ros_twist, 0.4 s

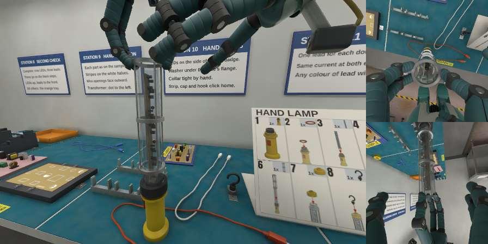R 397 -16 335, 40 77 -50, -89 46 0, 126, tips 0 -76 145, 12 74 147, -12 74 147. L 432 53 341, 12 1 -99, -5 -100 -2, 40, tips 0 29 145, 12 -28 146, -12 -28 146. Base. Camera 201 -1 285, 98 -1 -20, -1 -100 0

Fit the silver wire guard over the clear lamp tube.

right_twist: {linear: {x: 0.000, y: 0.000, z: 0.000}, angular: {x: 0.00, y: 0.00, z: 0.00}}
right_gripper: {position: 0.126}
right_thumb: {thumb_x: 0.000, thumb_y: 0.000, thumb_z: 0.000}
right_index: {index_x: 0.000, index_y: 0.000, index_z: 0.000}
right_middle: {middle_x: 0.000, middle_y: 0.000, middle_z: 0.000}
left_twist: {linear: {x: -0.002, y: 0.003, z: -0.015}, angular: {x: -0.02, y: -0.02, z: 0.00}}
left_gripper: {position: 0.026}
left_thumb: {thumb_x: 0.000, thumb_y: 0.000, thumb_z: 0.000}
left_index: {index_x: 0.000, index_y: 0.000, index_z: 0.000}
left_middle: {middle_x: 0.000, middle_y: 0.000, middle_z: 0.000}
cmd_vel: {linear: {x: 0.000, y: 0.000}, angular: {z: 0.000}}
